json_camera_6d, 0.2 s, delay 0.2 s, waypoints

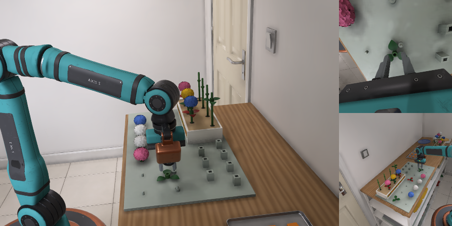R -6 162 1020, 6 92 39, 99 -10 7, 29. Camera 595, -7 -92 -39
{"arm": {"position": [-0.006, 0.162, 1.020], "rotation": [-0.101, -0.383, 0.918, 0.993, -0.098, 0.069], "gripper": 0.029}}

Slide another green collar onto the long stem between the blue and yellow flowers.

{"arm": {"position": [-0.005, 0.181, 1.026], "rotation": [-0.101, -0.382, 0.919, 0.993, -0.098, 0.068], "gripper": 0.029}}
